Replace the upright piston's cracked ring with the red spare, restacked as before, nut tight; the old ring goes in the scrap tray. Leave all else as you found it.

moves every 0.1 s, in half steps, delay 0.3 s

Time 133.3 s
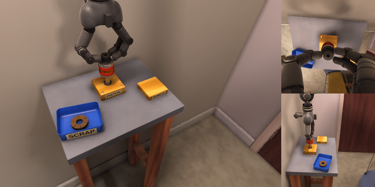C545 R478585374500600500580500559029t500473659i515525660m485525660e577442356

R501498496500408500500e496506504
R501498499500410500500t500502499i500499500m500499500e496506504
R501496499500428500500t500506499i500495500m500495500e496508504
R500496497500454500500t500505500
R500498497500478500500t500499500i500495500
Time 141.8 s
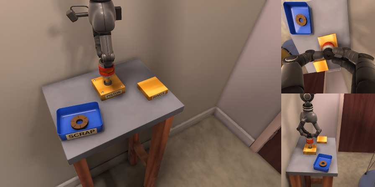C545 R479586374500600500474500597022t500476659i515521660m485520660e577441356

R500498497500512500500t500506498i500496499m500498499e500516520
R498498496500550500500t500507497i500495498m500497498e507532542
R500498497500588500500m500496498
R500498497501602499500t500507497i500493497m500494497
R499498499501602499500t500508497i500492497
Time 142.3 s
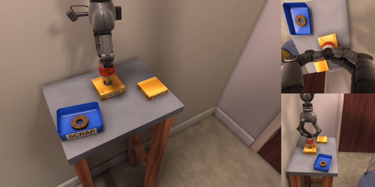C545 R479586374500600500483500598020t500476659i515519660m485518660e577442357

R497498497501602501500t500509496i500492497m500494497
R499498499501602501500
R499498499500602500500m500493497
R499498499500602500500i500492496e499540530
R499498499500600500500
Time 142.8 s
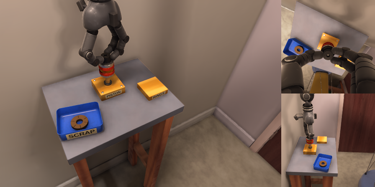C545 R479586374500600500571500570019t500476659i515519660m485517660e581451370

R499498499500602500500
R500498500500602500500
R500498500500598500500e499538524
R500498500500598500500
R500498500500598500500
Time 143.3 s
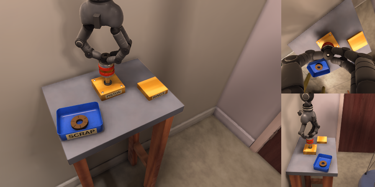C545 R478586374500600500598500480019t500476659i515519660m485517660e583462379

R501498499500596500500e500534520
R501498499503598500500
R501498499503598500500
R503498500500598500500
R504498498500598500500e497532514
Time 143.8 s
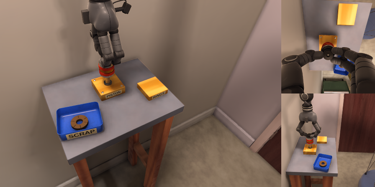C545 R478586374500600499541499409019t500476658i515519660m485518660e584471385

R503498497501596499500
R503498497501596499500
R504498496501596499500e496528510
R504498496501594499500
R503500494503592500500
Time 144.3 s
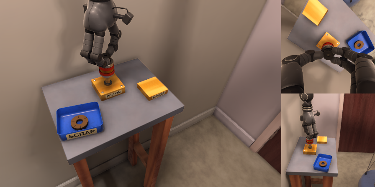C545 R478586375500600500450500413019t500477659i515519660m485518660e584479390

R503498494501588499500e496526507
R503498494501584499500e494510500
R501500493501584499500e493508499
R501500493501586499500e494502497
R501498493500586500500e493492493
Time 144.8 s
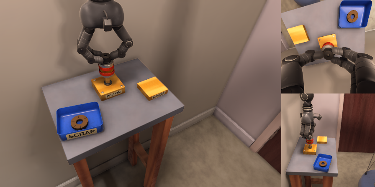C545 R479586375500600500401500484019t500477659i515519660m485518660e585486393

R501498493500590500500e494502497
R501498493500586500500t500506498i500493497m500495498
R500498494499560499500t500502499i500498499m500498499e491500495
R500498494500534497500t500499500i500501500m500501500e491478486
R500500494501514499500t500498500i500503500m500503500
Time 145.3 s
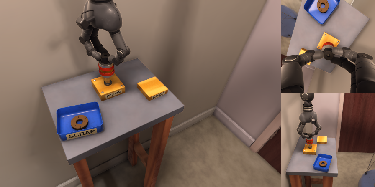C545 R479586375499600500423499563019t500477659i515519660m485518660e585485393

R498500496500504500500t500496500i500504500m500504500
Rt500496500i500504500m500504500
R500498497t500498500i500504501
Ri500504501
R500498497500490500500m500503501e496490493
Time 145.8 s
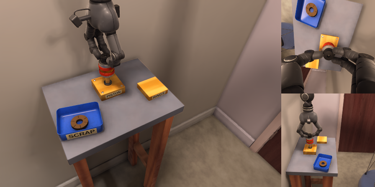C545 R479586374500600500440500580025t500474659i515522660m485521660e584483392

R500498497500454500500i500501500m500503500e497472486
R501494496500418500500m500502500
R501496496500404500500t500501500e498476487
R501498499500402500500
R500496500499402501500e497476486
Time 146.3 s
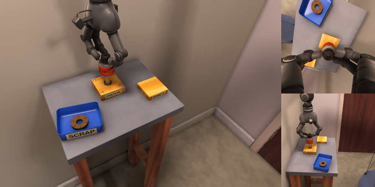C545 R479586374500600500422500563030t500473659i515526661m485525660e584480390

R499496499499404501500
R500498497500404500500e495474482
R501496499500404500500
R500496497500402500500e494472480
R499496499500402500500
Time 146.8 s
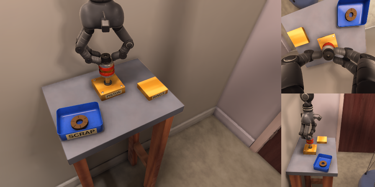C545 R479586374500600500403500474029t500473659i515526661m485525660e584472386

R500498497500404500500e491474478
R500498497499402501500
R500496497499400501500e492470473
R500496500500400500500
R500496497500398500500
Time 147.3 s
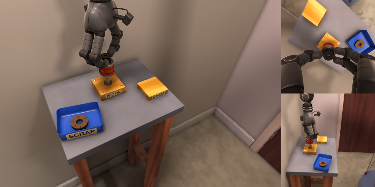C545 R479586374500600500464500407029t500473659i515526661m485525660e583463380

R498496496500398500500e488472469
R499498499499398501500
R500496497499400501500e488470463
R501498496501400501500
R501496496501398501500
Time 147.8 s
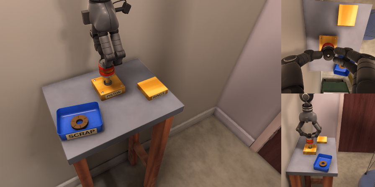C545 R478586374500600500558500419029t500473659i515526661m485525660e581453371

R500496497500396500500
R499496499499398501500
R500498497499404501500e487488476
R503498497500406500500e491498489
R501498496500408500500e494506500
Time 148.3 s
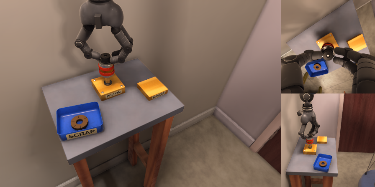C545 R478586374500600500600500505029t500473659i515526661m485525660e578444360

R501496496500408500500e496508504
R500496497500406500500e496506504
R501498496500406500500e496506504
R501498496500408500500e496508504
R500498497500410500500e496508504
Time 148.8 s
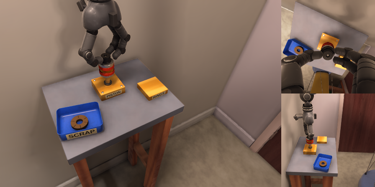C545 R479586374500600500558500581029t500473659i515526661m485525660e577442357

R500496497500422500500t500505500i500494500m500495500e494506503
R500496497499450499500
R500498497500474500500m500495500
Rt500498499m500495500e499510507
Ri500499499m500495500
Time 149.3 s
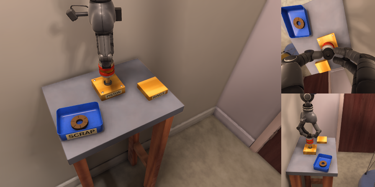C545 R479586374500600500481500598025t500475659i515523661m485523660e577441357

Rm500498500
Rt500507497i500494497m500497498
Rt500513494i500490495m500494496
R501496496t500512495
R503496494t500512494i500488494m500493496
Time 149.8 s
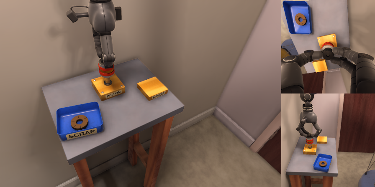C545 R479586374500600500474500597023t500474658i515521660m485518660e577442357

hold
Rt500513493i500486493m500491495
Rt500515492i500484492m500489494
Rt500516492i500483492m500488494
R501496496499508499500
R501496496499546499500e504530537
R501496496497586500500i500483491m500488493
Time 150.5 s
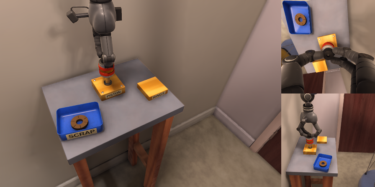C545 R479586374500600501474499597020t500477658i515522660m485518660e577441357

R500498497497602500500
R500498497500604500500
R498498496500604500500
R498498496497602500500e504542540
R500498497497602500500
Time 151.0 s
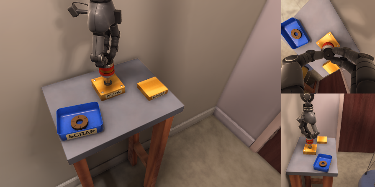C545 R479586374500600500527500596019t500478658i515522661m485518660e580447365

R500498497500602500500
R500498497500600500500
R500498497499602501500
R501498499500602503500e506540531
R501498499501598501500
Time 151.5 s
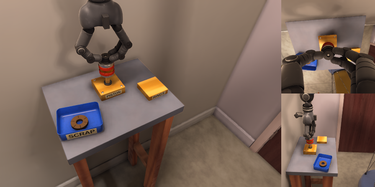C545 R478586374501600500595499530019t500478658i515521661m485518660e581457375

R503498497501596501500
R503498497501596501500
R503498497501598501500e502534521
R503498497501598501500
R503498497501596501500
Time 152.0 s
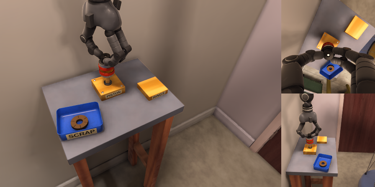C545 R478586374500600500579500439019t500478658i515521661m485518660e583467383

R504498496501598501500e500534517
R504498496503598500500
R504498496501596499500
R506498494503596500500t500515492i500482490e497532514
R504498493503596500500e497526511
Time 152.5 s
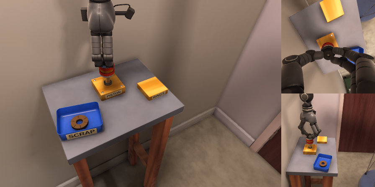C545 R478586374500600499496499400019t500478658i515521661m485518660e584476388

R504498493501594499500e495528509
R504498493501592499500e493528507
R503498491501588499500e494524506
R503498491501586499500e493514502
R503498491501586499500e491508497
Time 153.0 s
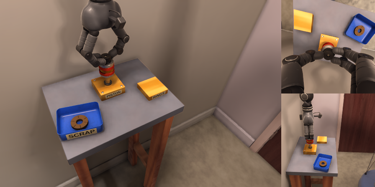C545 R479586375500600499418499443019t500478658i515521661m485518660e585483392

R503498491503584497500e490506496
R503498491503586497500e490492490
R501498490501588499500e490496493
R501498490501586499500t500511495i500486493m500491496e492514500
R500498492499562499500t500504499i500495498m500497499e491500495
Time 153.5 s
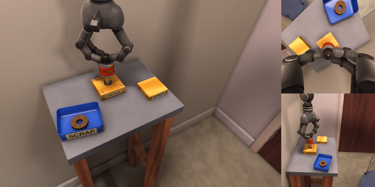C545 R479586375499600500403499524020t500478658i515522661m485518660e585486393

R500498492499536499500t500499500i500501500m500501500e494482489
R500498492500516497500t500498500i500502500m500502500
Rt500496500i500503500m500503500
Ri500503500
Ri500502500m500502500
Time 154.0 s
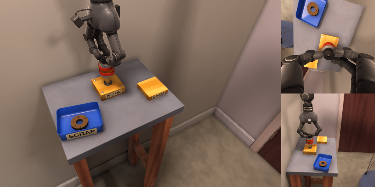C545 R479586374499600500438500579021t500477659i515523661m485519660e585484392

R500498497500492500500m500502500e498494496
R500498497500458500500e500476489
R500496497500420500500m500502500
R500496497500404500500e498474487
R501498499499402501500m500502500
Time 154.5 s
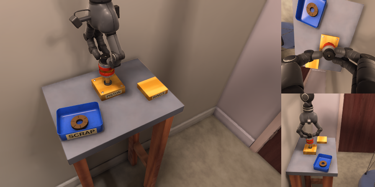C545 R479586374500600500438500578028t500474658i515526661m485522660e584482391

R501498499499404501500i500500499e500474486
R501496499500404500500
R499496499500402500500
R499496499500404500500e494474483
R501498499500404500500i500499500
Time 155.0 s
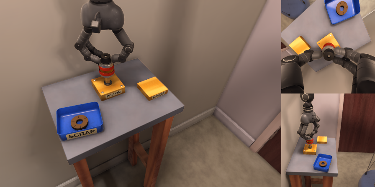C545 R479586374500600500400500504029t500473659i515526661m485524660e584474387

R500496497499404501500e495472479
R500498497499402501500
R500496500501400501500
R499496499500400500500e490470473
R499496499500400500500
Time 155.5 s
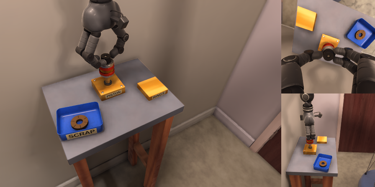C545 R479586374500600500438500422029t500473659i515525660m485525660e583465382

R500496497500400500500e488470469
R500498497500398500500
R501498496500398500500e488472466
R500496497499400501500
R500496497499400501500e485472464
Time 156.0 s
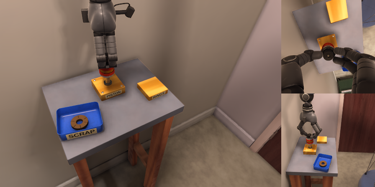C545 R479586374500600500530500405029t500473659i515525660m485525660e582455374

R500496497500398500500
R500496494500394500500
R500496497499396501500
R501498499499404501500e490488476
R501498499499408501500e493498490
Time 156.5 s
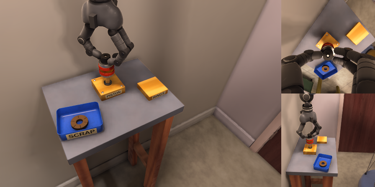C545 R479586374501600500596499472029t500473659i515525660m485525660e578446362

R501498496500406500500e496506502
R501496496500408500500e496508504
R501498496500408500500e496506504
R501498496500408500500e496506504
R501498496500406500500e497506503
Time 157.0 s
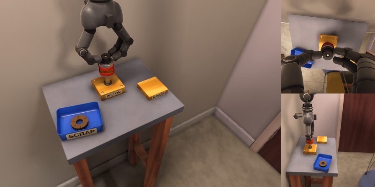C545 R479586374500600500579500562029t500473659i515525660m485525660e577442357

R500498497499408501500e497508503
R500496497499422501500t500505500i500495500m500495500e497506503
R500496497500446500500e494506503
R500496497500470500500i500495500
Rt500498500i500499500m500495500
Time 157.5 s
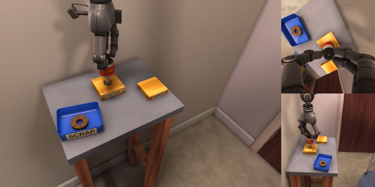C545 R479586374500600500501500600029t500473659i515525660m485525660e577442357

Rt500498500
Rm500495501
Rt500506497i500495497m500497498
R500498497501520499500t500511495i500491496m500494496e500522523
R498498496501564499500t500512494i500490495m500492495
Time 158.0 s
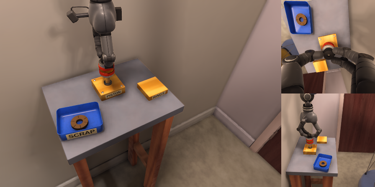C545 R479586374500600500474500597022t500475659i515521661m485518660e577441356

R498498496500596500500t500512494i500489495m500490495
R498498496501602501500t500513493i500487494m500489494
R498498496500602500500t500516492i500485493m500487493
R497498497500604500500
R499498499500602500500
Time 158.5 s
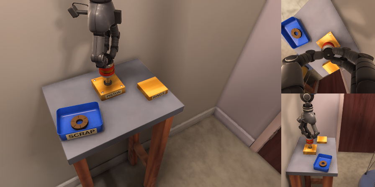C545 R479586374500600500526500597019t500478658i515520660m485518660e579446364

R499498499500600500500
R500498500500600500500e502540532
R500498500500602500500
R500498500500602500500
R501498499500600500500e505540530
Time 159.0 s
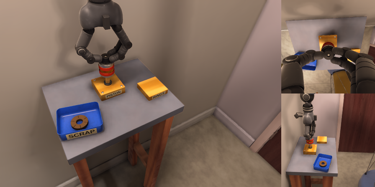C545 R478586374500600500595500532018t500478658i515520660m485518660e581457374

R503498500501598501500
R503498500501596501500
R504498498501598501500e503536523
R504498498501598501500
R504498498501598501500
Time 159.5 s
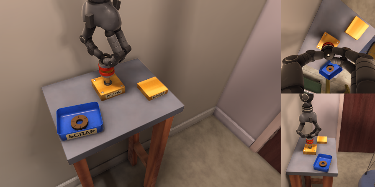C545 R478586374500600500580500440018t500478658i515520660m485518660e583466382

R506498497500596500500e500534520
R504498496500596500500
R506498494503598500500
R506498494503598500500e497530511
R500498497500470500500
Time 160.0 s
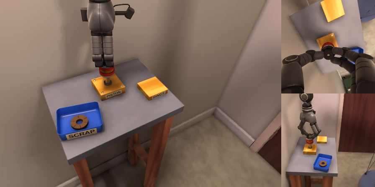C545 R478586375500600499499499400018t500478658i515520660m485518660e584475388

hold
hold
R501496496
hold
R501496496503502500500e494494494
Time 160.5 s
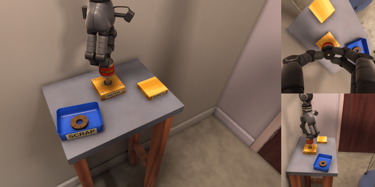C545 R478586375500600499482499402018t500478658i515520660m485518660e584478389

R503496494503518500500e493474485
R506498494504530498500e491462475
R506498494504530498500e491474480
R504496496503526500500e496492493
hold
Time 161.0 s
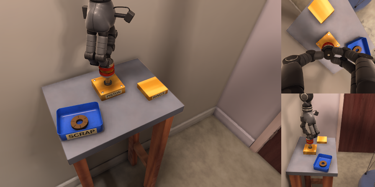C545 R478586375500600499473499404018t500478658i515520660m485518660e584475388

hold
R503498494501508499500
R503498494501516499500
R503496494503518500500
R503498494503516500500
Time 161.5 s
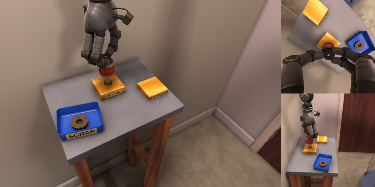C545 R478586375500600500459500409018t500478658i515520660m485518660e584471386

hold
hold
R503498494503510500500
R503496494503516500500
R503498494501516499500
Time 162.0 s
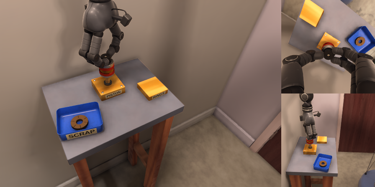C545 R478586375500600500448500415018t500478658i515520660m485518660e584473386

R503498494501514499500
R503496494503508500500
hold
hold
R500496497500500500500
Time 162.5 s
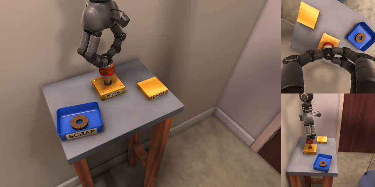C545 R478586375500600500438500422018t500478658i515520660m485518660e584474387

hold
hold
Ri500485491
R500498497500500500500
hold
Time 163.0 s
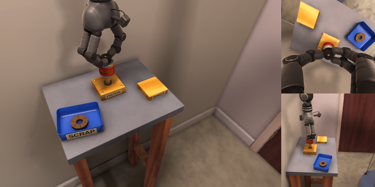C545 R478586375500600499438499422018t500478658i515520660m485518660e584474388

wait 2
Rt500511494i500489494m500491495
R501496496504502498500t500503499i500497499m500497499e491494492
R503496494t500499500i500501500m500501500e487486485
Rt500498500i500502500m500502500
Rt500497500i500504500m500504500
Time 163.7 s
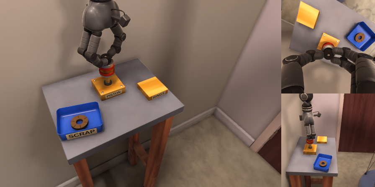C545 R478586375500600498438498421018t500478658i515520660m485518660e584475388

Rt500496500i500505500m500506500
Rt500488502i500511500m500514500
Rt500490501m500511500
Rt500494500
hold
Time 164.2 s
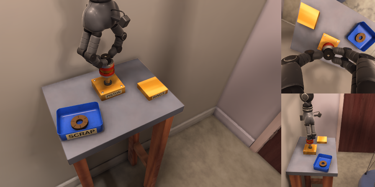C545 R479586374500600500438500422026t500474659i515524661m485522660e584472386

hold
Re496496496
R501496496
Re496494493
R500494497
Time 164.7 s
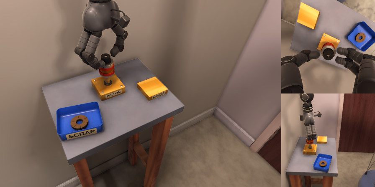C545 R479586374500600500438500422045t500465659i515533661m485533660e584472386

R500480497
R501464499
R503448497
R508438497
R523440497
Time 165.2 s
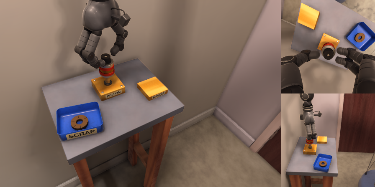C545 R479584374500600500438500422045t500465659i515533661m485533660e584469384

R538448498e534464499
R561458500e552446495
R574466498e564454503
R574472498e561476514
R562476499
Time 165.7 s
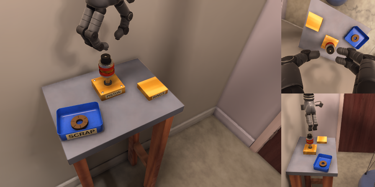C545 R484570374500600500438500422045t500465659i515533661m485533660e591460383

R545482499
R531486497
hold
R503496497
hold
